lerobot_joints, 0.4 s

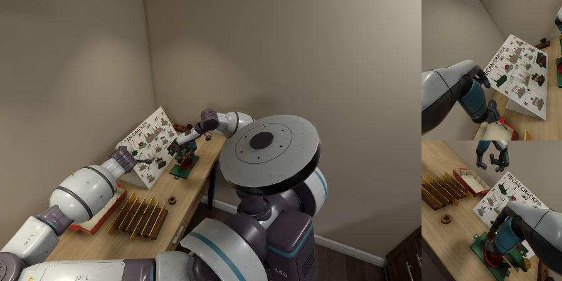R joints 76 60 -43 125 73 -74 13, 620 -195 176, 0 0 -100, 74 68 0, 11, tips 22 37 153, 24 80 154, 9 56 79. L joints 119 52 -92 123 43 -56 59, 730 80 234, 33 -6 -94, -84 43 -32, 23, tips 24 -28 133, 25 -89 136, 9 -54 93. Torso joints 455. Base. Camera -61 406 1011, 51 -59 -63, -73 -68 6
{"right_j1.pos": 76.2, "right_j2.pos": 60.1, "right_j3.pos": -42.8, "right_j4.pos": 125.4, "right_j5.pos": 72.6, "right_j6.pos": -73.8, "right_j7.pos": 13.1, "right_grip.pos": 9, "right_thumb_x.pos": 21.7, "right_thumb_y.pos": 36.7, "right_thumb_z.pos": 152.6, "right_index_x.pos": 23.5, "right_index_y.pos": 80.1, "right_index_z.pos": 154.1, "right_middle_x.pos": 8.8, "right_middle_y.pos": 55.8, "right_middle_z.pos": 78.8, "left_j1.pos": 118.9, "left_j2.pos": 52.2, "left_j3.pos": -92.4, "left_j4.pos": 122.9, "left_j5.pos": 43.0, "left_j6.pos": -56.1, "left_j7.pos": 58.8, "left_grip.pos": 19, "left_thumb_x.pos": 24.1, "left_thumb_y.pos": -27.9, "left_thumb_z.pos": 132.9, "left_index_x.pos": 24.8, "left_index_y.pos": -88.7, "left_index_z.pos": 135.5, "left_middle_x.pos": 8.6, "left_middle_y.pos": -54.3, "left_middle_z.pos": 92.6, "t1.pos": 454.8, "forward.pos": 0.0, "left.pos": 0.0, "turn_left.pos": 0.0}

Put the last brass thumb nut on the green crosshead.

{"right_j1.pos": 80.0, "right_j2.pos": 55.6, "right_j3.pos": -44.2, "right_j4.pos": 120.4, "right_j5.pos": 68.8, "right_j6.pos": -76.7, "right_j7.pos": 16.5, "right_grip.pos": 0, "right_thumb_x.pos": 22.6, "right_thumb_y.pos": 47.5, "right_thumb_z.pos": 149.6, "right_index_x.pos": 25.1, "right_index_y.pos": 68.8, "right_index_z.pos": 151.3, "right_middle_x.pos": 8.8, "right_middle_y.pos": 55.9, "right_middle_z.pos": 78.7, "left_j1.pos": 119.1, "left_j2.pos": 52.2, "left_j3.pos": -92.3, "left_j4.pos": 123.1, "left_j5.pos": 43.1, "left_j6.pos": -56.3, "left_j7.pos": 58.8, "left_grip.pos": 19, "left_thumb_x.pos": 24.2, "left_thumb_y.pos": -28.0, "left_thumb_z.pos": 132.9, "left_index_x.pos": 24.7, "left_index_y.pos": -89.4, "left_index_z.pos": 135.4, "left_middle_x.pos": 8.6, "left_middle_y.pos": -54.5, "left_middle_z.pos": 92.2, "t1.pos": 453.8, "forward.pos": -0.1, "left.pos": -0.1, "turn_left.pos": 0.0}
